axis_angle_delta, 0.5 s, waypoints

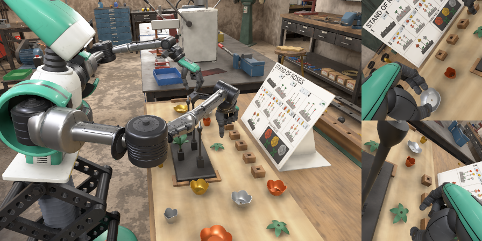R 602 2 103, 1 3 -100, 30 95 3, 21, tips 15 22 124, 15 72 125, 6 43 75, -10 40 66, -22 39 59. L 540 319 164, 0 0 -100, -91 41 0, 25, tips 15 -27 124, 24 -67 125, 6 -67 125, -10 -40 66, -22 -39 59. Base. Camera 360 -895 598, 9 89 -44, 99 -12 -4

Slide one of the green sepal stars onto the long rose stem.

right position: -0.2 2.8 -4.4; rotation: 0.04 -0.01 1.00 11.3; gripper: 2.1; thumb: 0.0 0.0 0.0; index: 0.0 0.0 0.0; middle: 0.0 0.0 -0.1; ring: 0.0 0.0 0.0; little: 0.0 0.0 0.0
left position: 0.0 0.0 0.0; gripper: 2.5; thumb: 0.0 0.0 0.0; index: 0.0 0.0 0.0; middle: 0.0 0.0 0.0; ring: 0.0 0.0 0.0; little: 0.0 0.0 -0.1
base: 0.0 0.0 0.0
